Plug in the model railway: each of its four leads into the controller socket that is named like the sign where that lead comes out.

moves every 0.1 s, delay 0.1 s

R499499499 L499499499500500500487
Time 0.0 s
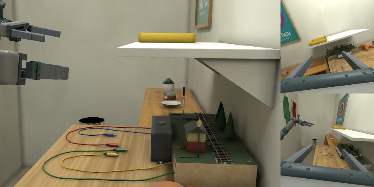C510 R449518406519515597598505480128e375566328 L418502559598517486484512402128e298554553

L504503497
L512509494500500500486
L525518487
L537526479500500500487
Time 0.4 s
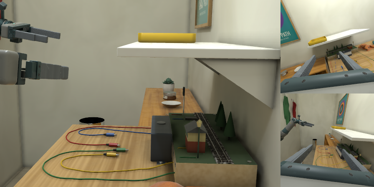C510 R449518406519515597598505480128e375566328 L422505558598517486484512402101e300556552

L545533471500499502500
L549536467500499504487
L550536464499498507500
L550535461499497509486
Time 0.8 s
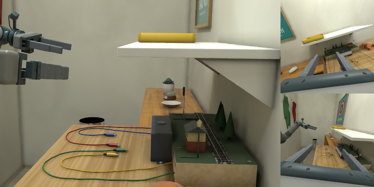C510 R449518406519515597598505480128e375566328 L437517548597520487484511402075e312562546

L548534457499496511500
L545532453499496512487
L541529448499496513500
L537526444499496513487
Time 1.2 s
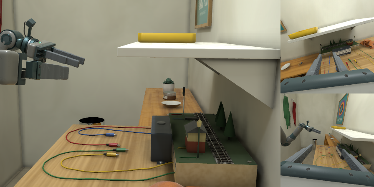C510 R449518406519515597598505480128e375566328 L452528534594532490487508401048e332569538

L532524441498496514500
L526523438498496515497e565509452
L519518446498496513500e554506456
L512513460499497510500
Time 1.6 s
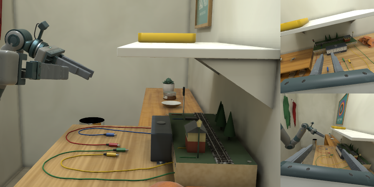C510 R449518406519515597598505480128e375566328 L462536514589546494491504400032e351572524

L508507474e523496495
L506504482500499504500e512484539
L504505485499499504500e507467578
L505504484499500504500e513446604
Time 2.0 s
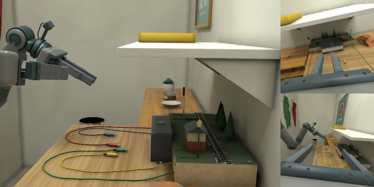C510 R449518406519515597598505480128e375566328 L465538506586551496493504400032e357569530

L503509487499500504500e518426613
L502511488499500505500e525417603
L500512491499500505500e529415584
R499499500 L501513491498499506500e534417563
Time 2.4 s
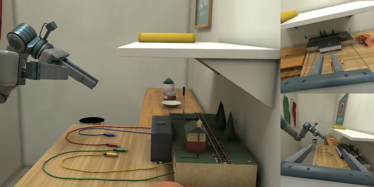C510 R449518406519515597598505480128e375566328 L467540501584555497494504400032e366545562

L504516490498498506500e537428542
L508520488499498507500e534455518
L510522485499498507500e529482498
L512522482499499507500
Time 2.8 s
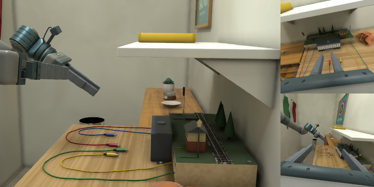C510 R449518406519515597598505480128e375566328 L469547497580560499497502400032e377529571

L514530478499498508500
L518542475499497510500
L516553476499497510500e520518471
L512559481499498509500e518505482
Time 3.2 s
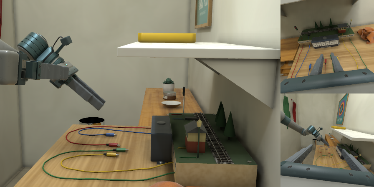C510 R449518406519515597598505480128e375566328 L475562489573569500500501400032e384534562

L506552488499498506500e520485498
L502541495e526463510
L500525500e524460513
L499513502e515471510
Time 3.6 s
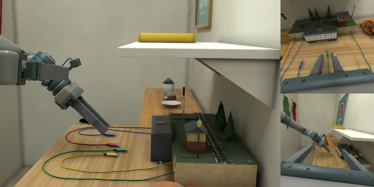C510 R449518406519515597598505480128e375566328 L476574487570571501501501400032e391526562

hold
hold
hold
hold
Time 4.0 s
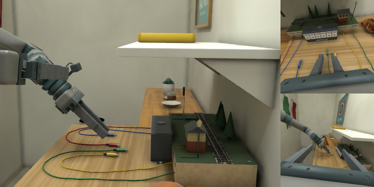C510 R449518406519515597598505480128e375566328 L476575487570571501501500400032e393523563

L506506501e505496498
L514514501e511493496
L523523500e518488492
L528527501e522486490
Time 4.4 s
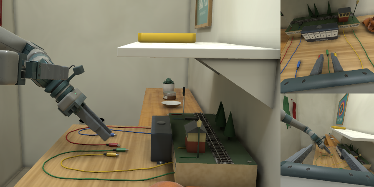C510 R449518406519515597598505480128e375566328 L480579487570572501501500400032e396521562

L526525501e522485489
L520520501e518487491
L511512500
hold
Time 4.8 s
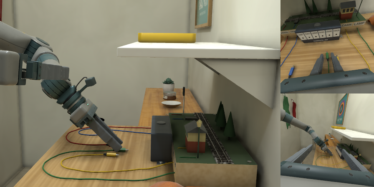C510 R449518406519515597598505480128e375566328 L487587487570572501501500400032e402517559

L501501501
hold
hold
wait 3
L498498500
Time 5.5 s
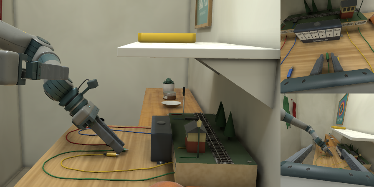C510 R449518406519515597598505480128e375566328 L488587487570572501501500400032e402517559

hold
hold
hold
L499499500500500501468
hold
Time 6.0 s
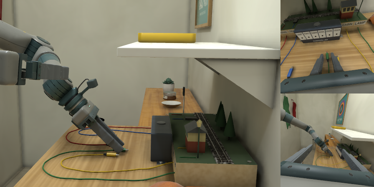C510 R449518406519515597598505480128e375566328 L488587487570572501501500400021e402516559

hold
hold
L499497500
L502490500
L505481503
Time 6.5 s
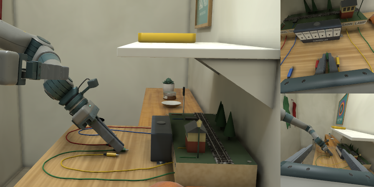C510 R449518406519515597598505480128e375566328 L488587487569572501501500400012e402516559

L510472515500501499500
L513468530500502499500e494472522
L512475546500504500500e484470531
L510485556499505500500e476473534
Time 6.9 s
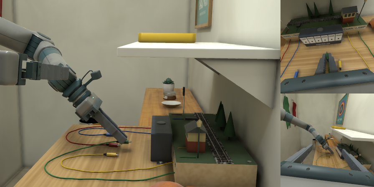C510 R449518406519515597598505480128e375566328 L491579493570572500500500400013e401509565

L508494559499504500500e474478531
L509498556e477481526
L510501542500502500500e486489515
L511502528e494494507
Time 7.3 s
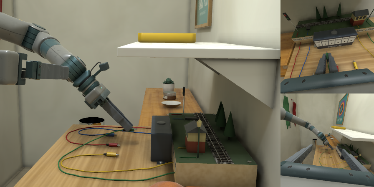C510 R449518406519515597598505480128e375566328 L495577511569572497496500400012e393502574

L508501514e499497502
L504500507
hold
hold
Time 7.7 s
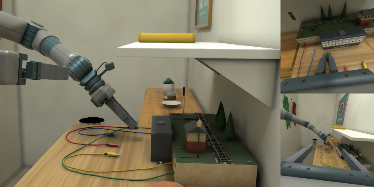C510 R449518406519515597598505480128e375566328 L498577516569572496495500400012e393501575

hold
hold
L506500500500500503500
L514499499501500506500
L521498498
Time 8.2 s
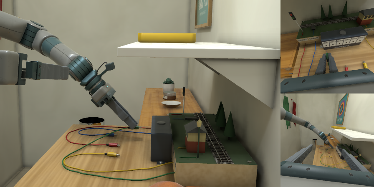C510 R449518406519515597598505480128e375566328 L499578516568573496495500400012e395500574

L524498498
L522499499
L519498499
L515498500
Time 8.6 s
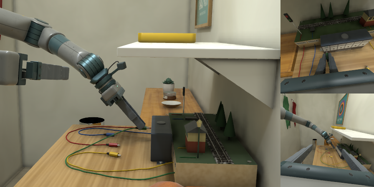C510 R449518406519515597598505480128e375566328 L506578516565576497495500400012e400499569

L513498499e511497491
L511498500
L510498500500499499500
hold
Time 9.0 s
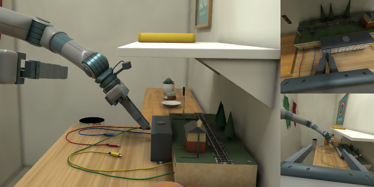C510 R449518406519515597598505480128e375566328 L509578516564577497495500400012e403498568

L505498500
hold
hold
L501499500500500499500
L498499500500500500500
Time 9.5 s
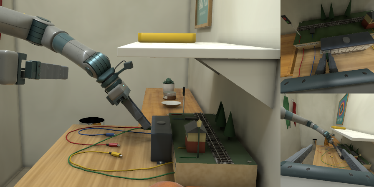C510 R449518406519515597598505480128e375566328 L509578516563577497495500400012e403498567

L497499500
L497499500
hold
hold
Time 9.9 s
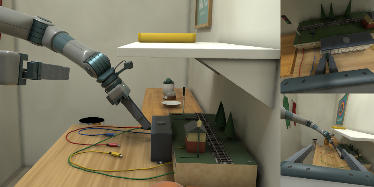C510 R449518406519515597598505480128e375566328 L509578516563577497495500400012e403498568

L498499500500500500511
hold
L498499500
hold
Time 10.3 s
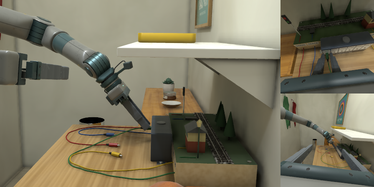C510 R449518406519515597598505480128e375566328 L508578516563577497495500400023e403498568

L498498500
L493492500
L486486500
L474479496
L462477491500501499500
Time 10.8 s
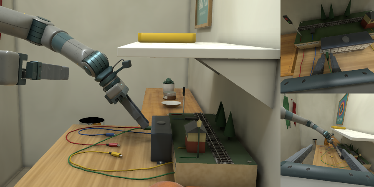C510 R449518406519515597598505480128e375566328 L506575516563577497495500400023e400496570

L452483483500503498500e478496519
L446491478500505497509e476501518
L444498474499507497500e475507516
L444501473499508496500e475510514
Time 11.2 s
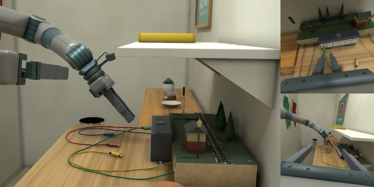C510 R449518406519515597598505480128e375566328 L491570511565576495492501400032e392496577

L448507474499507497500
L454511477499506497500
L464513482499505498500
L474511487
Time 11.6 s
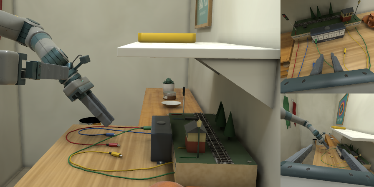C510 R449518406519515597598505480128e375566328 L474573503567573489484500401032e385501580

L485507492500502499500
hold
hold
hold
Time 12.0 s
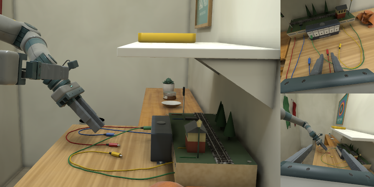C510 R449518406519515597598505480128e375566328 L470575501568572488482500402032e384503580

hold
L506506499
L514513497
L523522496500499500500e517511485
L528527494e519514482
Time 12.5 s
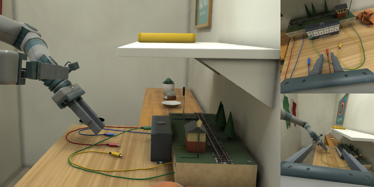C510 R449518406519515597598505480128e375566328 L472578500568573488482500402032e386505578

L525525495e517513483
L519520496e513511487
L510512498e508507492
Le504504496
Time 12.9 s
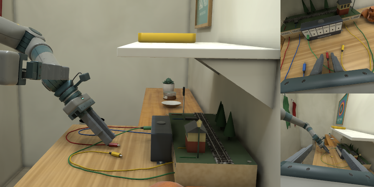C510 R449518406519515597598505480128e375566328 L480586498568573488483500401032e391509573

hold
L500500500
hold
hold
L499499500500500499468
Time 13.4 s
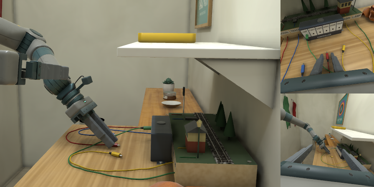C510 R449518406519515597598505480128e375566328 L481587498568573488483500401032e391509573

hold
hold
L500499500500500500500
L502495500
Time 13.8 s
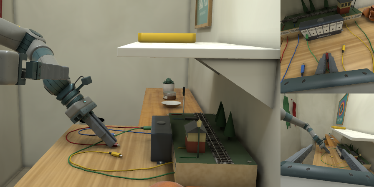C510 R449518406519515597598505480128e375566328 L481587498568572488483500401012e391510573

L506488499
L513479497500497500500
L521470493500494500500e522486489
L527470486500491500500
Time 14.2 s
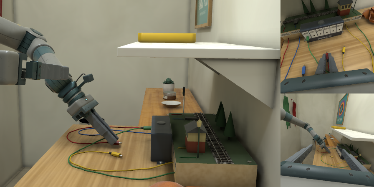C510 R449518406519515597598505480128e375566328 L483583498568572489484500401012e394507572

L530478480500490500500
L528490479500492500500
L524497485
L517500492
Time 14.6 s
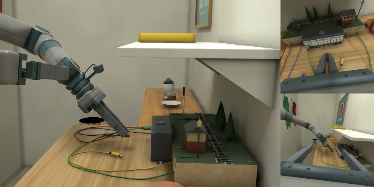C510 R449518406519515597598505480128e375566328 L493577492569572496494500400012e403507564

hold
L504499499
hold
hold
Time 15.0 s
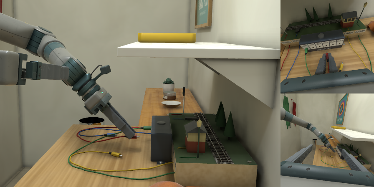C510 R449518406519515597598505480128e375566328 L497577491569572496495500400012e405507562

hold
L506499499500500501500
L514499499
L521499499e514494488
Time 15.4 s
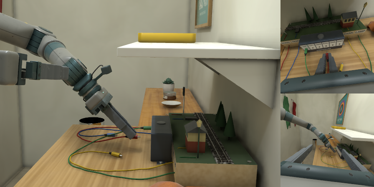C510 R449518406519515597598505480128e375566328 L498577490569573496495500400012e406507561

L523499500
L521499500
L518499499
L515499500
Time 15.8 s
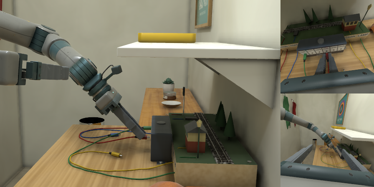C510 R449518406519515597598505480128e375566328 L506578490568573496495500400012e409506557

L513498500500500500500
L511498500
L510498500
hold
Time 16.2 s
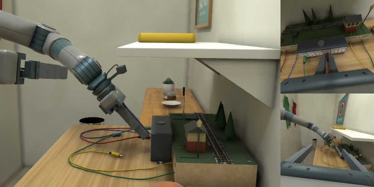C510 R449518406519515597598505480128e375566328 L508578490567574497495500400012e411505556

hold
hold
L501499500500500499500
L498499500
L497499500500500500500
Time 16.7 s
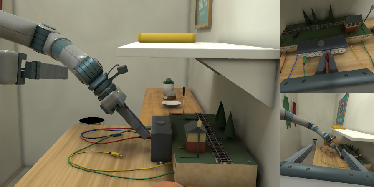C510 R449518406519515597598505480128e375566328 L508578490567574497495500400012e411505556

hold
hold
hold
hold
L498499500500500500511
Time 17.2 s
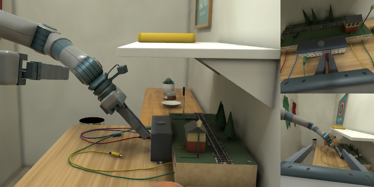C510 R449518406519515597598505480128e375566328 L508578490567574497495500400012e411505556

hold
hold
hold
L495495500
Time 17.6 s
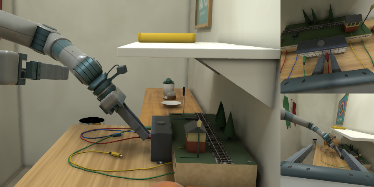C510 R449518406519515597598505480128e375566328 L507578490567574497495500400023e410505556

L488488500
L477481499500503500500
L465478497500508499500e485486523
L458482494500514499500
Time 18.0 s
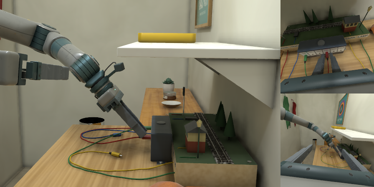C510 R449518406519515597598505480128e375566328 L503574490567574496493500400023e408503560

L457489491499519499500
L458496489499522499509
L460501489499523499500e476490525
L462505488499523499500
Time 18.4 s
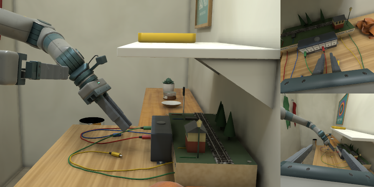C510 R449518406519515597598505480128e375566328 L489571487566573482473500404032e400500570

L464508489499522499500
L467511490499520499500
L473511493499516499500
L481509495500511500500
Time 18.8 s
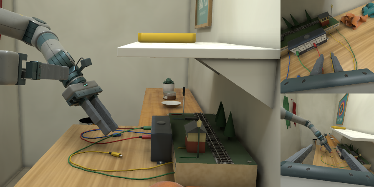C510 R449518406519515597598505480128e375566328 L478574484561572466451500413032e394498575

L489505498500506500500
hold
hold
hold
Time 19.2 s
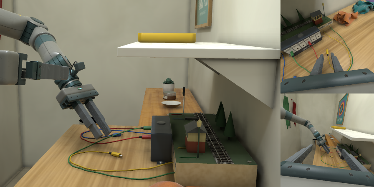C510 R449518406519515597598505480128e375566328 L475575483558572462445500416032e392498576

hold
L506506496
L513513492500499500500e514508487
L520522487e519515480
L523527485e521518476
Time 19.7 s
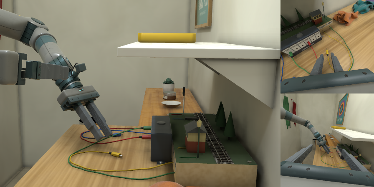C510 R449518406519515597598505480128e375566328 L478579481558572462446500416032e396500573

L521525486500499500500e518518478
L516520489e514515482
L509512494e509508489
hold
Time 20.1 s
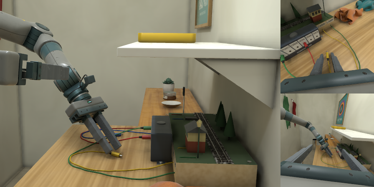C510 R449518406519515597598505480128e375566328 L484586478558572463446500416032e400505567

hold
hold
hold
L500499500500500499468
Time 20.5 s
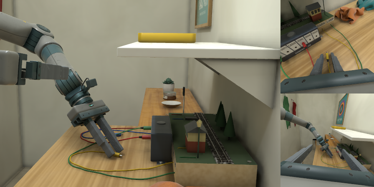C510 R449518406519515597598505480128e375566328 L485587477558572463446500416032e401505567

hold
hold
L499499500
L499497500
L502488500
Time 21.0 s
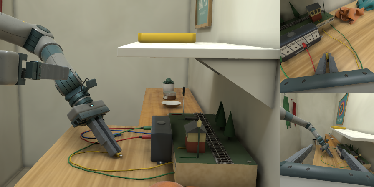C510 R449518406519515597598505480128e375566328 L485587477559572463446500416012e400506567

L505477500500499500500
L509466503500492500500
L511461508500485500500e506488499
L513464518500479500500
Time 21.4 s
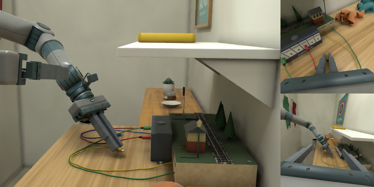C510 R449518406519515597598505480128e375566328 L487580478560572465450500413012e401502567

L512471527500477500500
L511482535500476500500
L510491540500476500500
L511501543501477500500e497508500
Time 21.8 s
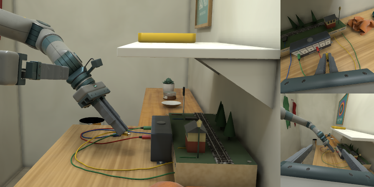C510 R449518406519515597598505480128e375566328 L491572486567572481473500404012e401502568

L513509541501480500500e499508498
L513514530501486499500e501510495
L511517517e502510494
L507513508
